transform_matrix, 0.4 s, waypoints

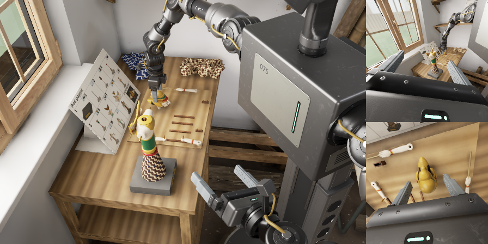R 198 -733 842, 2 -4 -100, -60 -80 2, 80. L 379 128 1304, 7 -100 -7, -92 -4 -39, 110. Base. Camera 641 552 1941, -29 -66 -69, -90 44 -5
right matrix: 0.799 -0.600 0.019 0.198 -0.600 -0.799 -0.038 -0.733 0.038 0.019 -0.999 0.842; gripper: 0.080
left matrix: -0.383 -0.921 0.068 0.379 -0.091 -0.035 -0.995 0.128 0.919 -0.388 -0.070 1.304; gripper: 0.110
base: 0.000 0.000 0.000

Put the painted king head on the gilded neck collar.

right matrix: 0.805 -0.592 0.019 0.199 -0.591 -0.805 -0.040 -0.733 0.039 0.021 -0.999 0.803
left matrix: -0.384 -0.921 0.068 0.379 -0.091 -0.035 -0.995 0.128 0.919 -0.388 -0.070 1.304
